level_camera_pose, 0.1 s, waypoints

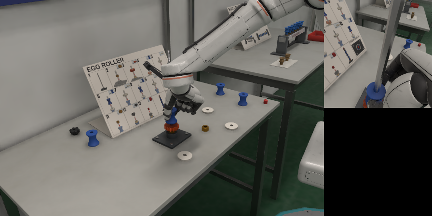R 12 509 974, -34 90 28, 63 0 78, 10, tips 22 44 176, 22 88 178, 9 64 89, -15 61 79, -31 60 72. Base. Camera 617, -2 44 90, 100 5 0
R503627494466590528563500578010t500500500i500500500m500500500r500500500l500500500 B500500500

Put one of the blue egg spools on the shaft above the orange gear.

R503630493466590527563500578000t503516495i503482494m500499500r500501500l501500500 B501500500
